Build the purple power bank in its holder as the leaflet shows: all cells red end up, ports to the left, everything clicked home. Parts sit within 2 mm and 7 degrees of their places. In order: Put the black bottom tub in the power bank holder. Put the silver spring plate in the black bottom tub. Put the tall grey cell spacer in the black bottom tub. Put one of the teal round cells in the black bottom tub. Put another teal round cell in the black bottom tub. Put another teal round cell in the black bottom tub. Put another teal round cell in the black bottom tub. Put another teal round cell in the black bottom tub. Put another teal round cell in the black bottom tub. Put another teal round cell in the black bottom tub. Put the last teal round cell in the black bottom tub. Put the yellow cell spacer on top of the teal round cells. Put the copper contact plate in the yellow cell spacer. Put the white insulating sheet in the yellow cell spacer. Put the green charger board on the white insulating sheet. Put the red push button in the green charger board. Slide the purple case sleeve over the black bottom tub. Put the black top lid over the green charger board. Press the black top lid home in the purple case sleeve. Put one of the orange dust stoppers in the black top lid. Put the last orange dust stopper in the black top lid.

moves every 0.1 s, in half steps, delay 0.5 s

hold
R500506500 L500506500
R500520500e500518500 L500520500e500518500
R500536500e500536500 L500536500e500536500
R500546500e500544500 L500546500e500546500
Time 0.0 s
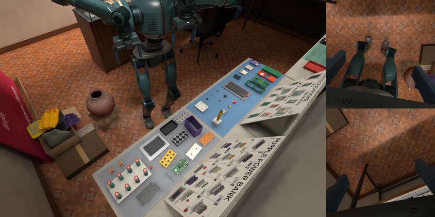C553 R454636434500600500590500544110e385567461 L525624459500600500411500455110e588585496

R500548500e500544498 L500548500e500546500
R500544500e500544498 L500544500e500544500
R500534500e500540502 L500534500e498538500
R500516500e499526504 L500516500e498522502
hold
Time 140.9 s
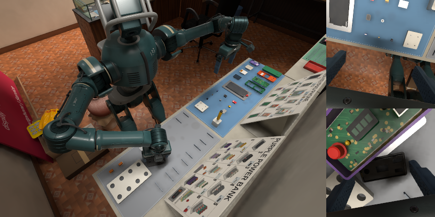C553 R490688322491599505597508523091e422613311 L574639424500600500425500433110e576616491

R500510500501502498500
R499520502e498502499
R499524502
R500520500
R500512500
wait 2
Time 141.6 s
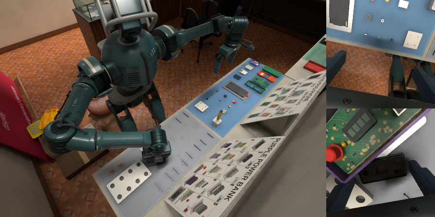C553 R489690322492600505597507522091e422613311 L574639424500600500425500433110e576616491

R500500500500500500486
hold
hold
hold
hold
R500500500500500500492
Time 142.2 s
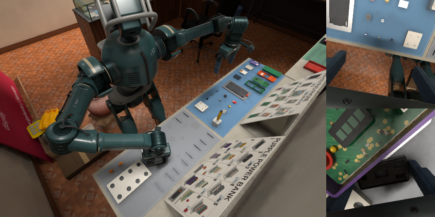C553 R490693322492600505597507522091e422614311 L574639424500600500425500433110e576616491

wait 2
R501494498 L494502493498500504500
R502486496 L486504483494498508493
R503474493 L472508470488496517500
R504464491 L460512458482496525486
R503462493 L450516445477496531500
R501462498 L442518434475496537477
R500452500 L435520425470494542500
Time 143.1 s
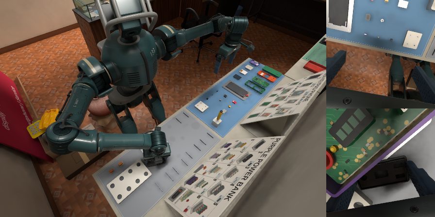C553 R490692322492600505597507522082e422614311 L573639423498600499426498433110e577616491

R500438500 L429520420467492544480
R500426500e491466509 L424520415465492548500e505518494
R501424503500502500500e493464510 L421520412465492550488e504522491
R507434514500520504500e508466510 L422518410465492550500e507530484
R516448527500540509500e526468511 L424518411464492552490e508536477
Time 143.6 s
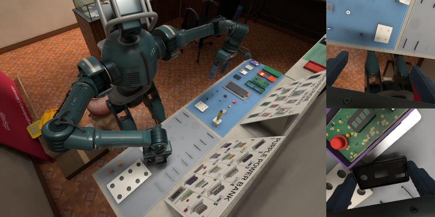C553 R490682321492600505597507522083e421610311 L561643409471594480433466434094e578620489

R529456548500554511500e544466515 L427516414463492549500
R539460566501562513500e557464519 L433516420466492546493
R545466575500566515500e566464523 L438514428468492543500
R547472576500568515500e567466528 L444512433471492540495
R546478573501566513500 L453510444476494533500
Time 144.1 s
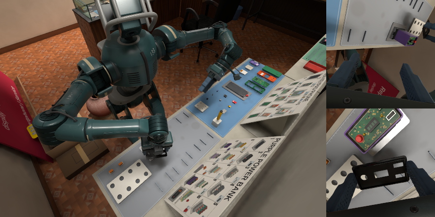C553 R491664323491599506599509512082e422601314 L540648386438562452464423448064e580627485

R540484566500562511500 L460508453480496526500
R530492551500550511500 L471506467485496519500e484570473
R520496533500536509500 L483504479492496514500e483554484
R512500518501520503500 L483502484e489532484
R504500506 L478500481497500501503e495518478
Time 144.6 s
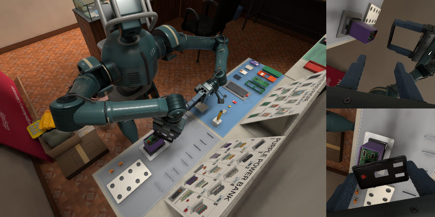C553 R502654341483598512587520454082e439592321 L523651365425516436503404472048e580644472

L471500476e494516469
R501500498500500500500 L467500472500500500495e494516464
R500500500 L472500474e495510467
L478500481
L489498491
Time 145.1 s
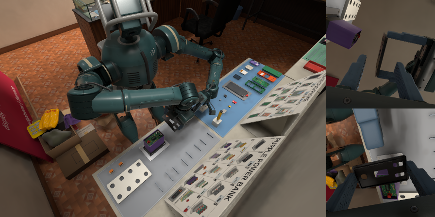C553 R509653352482597518564525428082e445589324 L516652358425500433517403481049e577656466

hold
L500500500
hold
hold
hold
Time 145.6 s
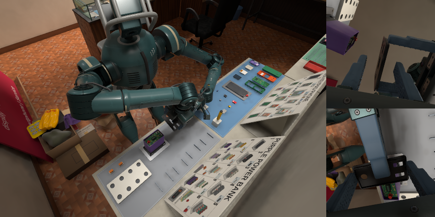C553 R508653351482597518564525427082e445589324 L509652352425500433517403481046e576658458

L498498504503502499486
L499498508506504496460
L499498506503504497460
hold
L500500500500500500500
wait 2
